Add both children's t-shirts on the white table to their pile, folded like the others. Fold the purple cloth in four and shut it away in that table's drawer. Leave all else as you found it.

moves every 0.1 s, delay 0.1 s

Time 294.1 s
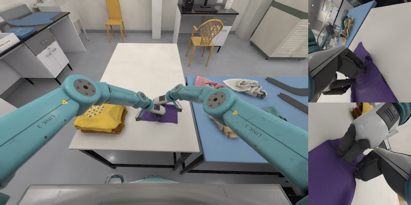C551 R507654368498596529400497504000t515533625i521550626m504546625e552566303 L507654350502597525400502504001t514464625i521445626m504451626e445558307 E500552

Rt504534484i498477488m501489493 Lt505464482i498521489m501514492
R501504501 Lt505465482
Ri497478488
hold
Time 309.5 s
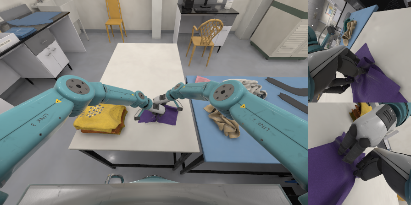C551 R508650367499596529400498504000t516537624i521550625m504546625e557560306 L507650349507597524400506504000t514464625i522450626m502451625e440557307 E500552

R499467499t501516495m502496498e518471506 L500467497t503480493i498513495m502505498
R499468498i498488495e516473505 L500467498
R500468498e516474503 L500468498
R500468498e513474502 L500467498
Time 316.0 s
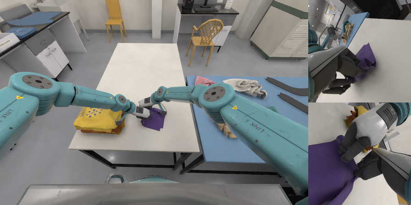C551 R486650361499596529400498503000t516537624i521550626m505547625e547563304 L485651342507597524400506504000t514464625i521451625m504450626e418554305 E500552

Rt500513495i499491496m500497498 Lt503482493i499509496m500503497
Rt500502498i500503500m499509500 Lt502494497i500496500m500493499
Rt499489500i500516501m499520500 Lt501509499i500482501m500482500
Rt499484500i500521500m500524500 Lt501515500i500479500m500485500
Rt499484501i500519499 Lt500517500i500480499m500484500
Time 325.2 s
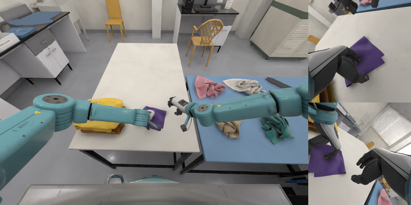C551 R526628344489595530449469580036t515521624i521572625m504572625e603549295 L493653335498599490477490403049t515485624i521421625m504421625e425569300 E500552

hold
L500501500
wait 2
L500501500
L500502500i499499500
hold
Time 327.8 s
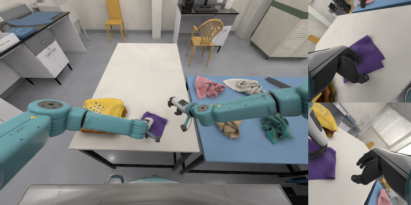C551 R526628344489595530449469580036t515521624i521572625m504572625e603549295 L491654322498599490477490403049t515486624i521421625m504421625e420572297 E500552

L504501495499496500500i500499500
L507501493499495500500
L509502492500494501500
L510501491500493501500
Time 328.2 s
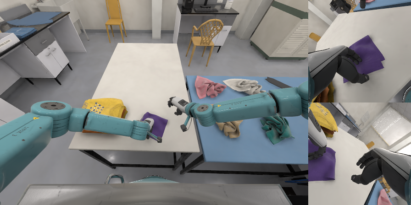C551 R526628344489595530449469580036t515521624i521572625m504572625e603549295 L493654321498599490481490402050t515486624i521421625m504421625e422574297 E500552

L510501490499493500500
L510501491499493500500
L510501491500494500500
L510501491500494500500
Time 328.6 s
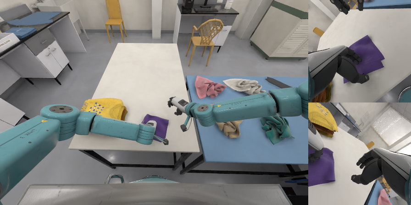C551 R526628344489595530449469580036t515521624i521572625m504572625e603549295 L497654317499599490491489401050t515486624i521421625m504421625e426577296 E500552

L510501491500493500500
L509501492499493500500
L509501492499494500500
L507501493500495500500
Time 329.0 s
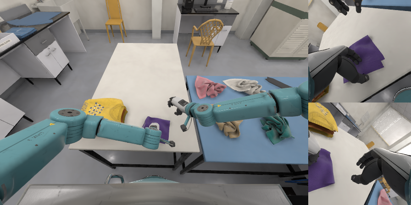C551 R526628344489595530449469580036t515521624i521572625m504572625e603549295 L501654314500599490501490401050t515486624i521420625m504421625e431580295 E500552

L505501495500496500500
hold
L501501499
hold
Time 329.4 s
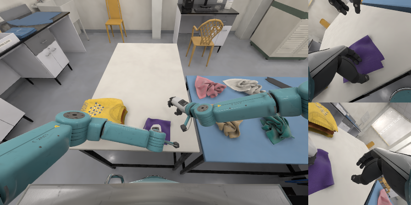C551 R526628344489595530449469580036t515521624i521572625m504572625e603549295 L503654312501599490506490401050t515486624i521420625m504421625e434582294 E500552

Li500501501
hold
L500501501
L500501502 B498500500
L500502503 B497500500
L500502504i501500499 B495500500
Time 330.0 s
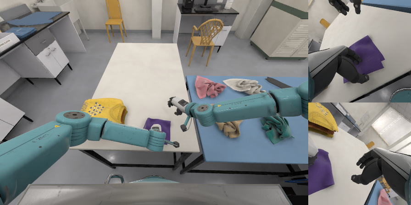C551 R526628344489595530449469580036t515521624i521572625m504572625e603548295 L503653312501599490506490401049t515486624i521422626m504421625e434582294 E500552

L500501505 B494500500
L500501507i501499499 B493500500
L500501509 B491500500
L500501510i500499500 B490500500
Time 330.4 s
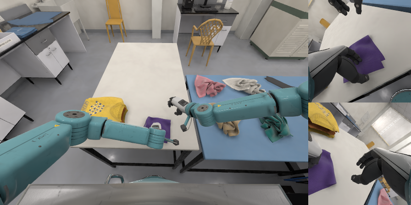C551 R526628344489595530449469580036t515521624i521572625m504572625e603549296 L503654315501599490506490401049t515486624i522421625m504421625e434581294 E500552

L500501511 B489500500
L500501513 B488500500
L500501514i500500501 B487500501
L500501514 B486500501
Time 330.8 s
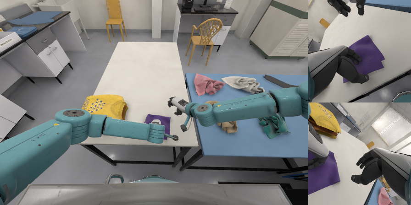C551 R526628344489595530449469580036t515521624i521572625m504572625e603548296 L503654320501599490506490401050t515486624i521421625m504421625e435580295 E500552

L500501515e504494504 B485500500
L500501515i499499500 B485500500
L500501516 B485500500
L499501517 B484500500
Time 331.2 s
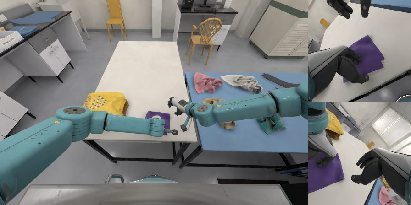C551 R526628344489595530449469580036t515521624i521572625m504572625e603549295 L504654327501599490506490401050t515486624i521420625m504421625e436578296 E500552

L499501517 B483500500
L499501517 B483500500
L500501517 B484500500
L500501517i500501500 B484500501
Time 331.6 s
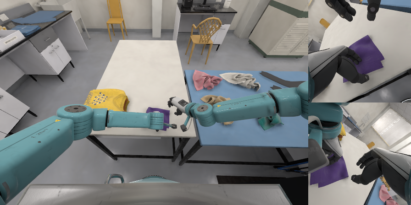C551 R526628344489595530449469580036t515521624i521572625m504572625e603549296 L503654333501599490506490401050t515486624i521420625m504421625e437578298 E500552

L500501516 B484500501
L499501516i501501500 B484500500
L500501515 B485500500
L500501515 B486500500
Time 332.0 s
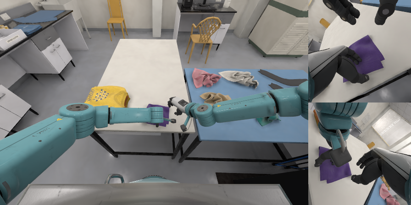C551 R526628344489595530449469580036t515521624i521572625m504572625e603549296 L503654340501599490506490401050t515486624i521420625m504421625e439577299 E500552

L500501514e507495503 B486500500
L500501513e507495503 B487500500
L500501512 B488500500
L500501512 B489500500
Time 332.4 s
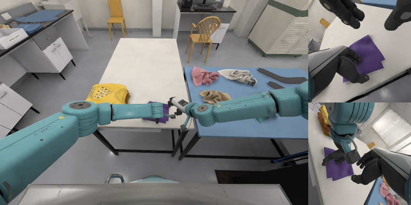C551 R526628344489595530449469580036t515521624i521572625m504572625e603549296 L503654346501599490506490401050t515486624i521421625m504421625e442575299 E500552

L500501510 B490500500
L500501508 B492500501
L500501507 B493500501
L500501507 B494500500
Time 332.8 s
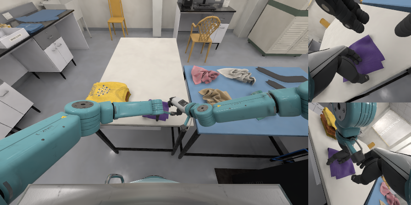C551 R526628344489595530449469580036t515521624i521572625m504572625e603549296 L504654350501599490506490401050t515486624i522421625m504421625e444574299 E500552

L499501505i499500501 B496500500
B498500500
L500501502 B499500500
hold
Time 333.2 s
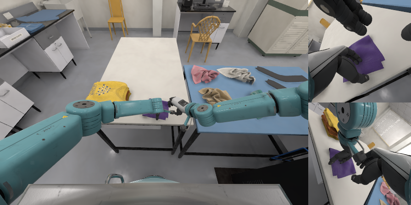C551 R526628344489595530449469580036t515521624i521572625m504572625e603549295 L504654352501599490506490401049t515486624i521421626m504421625e445574299 E500552

Li500499500
hold
Li500498499
hold
hold
Li500498500
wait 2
R509500505 L500500500
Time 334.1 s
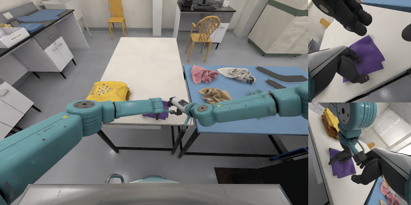C551 R526628344489595530449469580036t515521624i521572625m504572625e603549295 L504654352501599490506490401049t515486624i521421625m504421625e446574299 E500552

R520500509
R534500511
R544500510500501500500e525494480
R545498504503505502500e528501473 Li500498501
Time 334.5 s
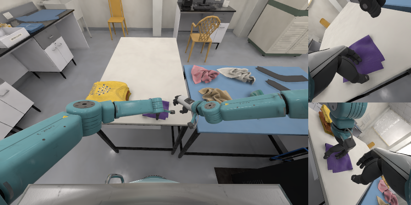C551 R536628347489595530449469580036t515521624i521572625m504572625e607548292 L504654352501599490506490401050t515486624i521421625m504421625e446574299 E500552

R541496495505510505500e528507468
R537493486507513506500e528508464
R535489480507513506500e526504463
R532486472507513505500
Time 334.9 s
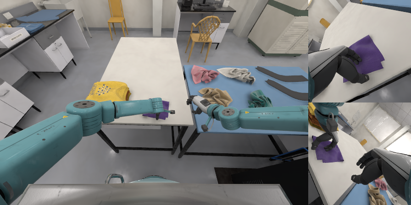C551 R553626345488592538463460584036t515521624i521572625m504572625e619549279 L504654352501599490506490401050t515486624i521420626m504421625e446574299 E500552

R528483468507513505500 Li500499500
R520485470505510504500
R512489477503507503500
R506495487502504502500 Li500500499
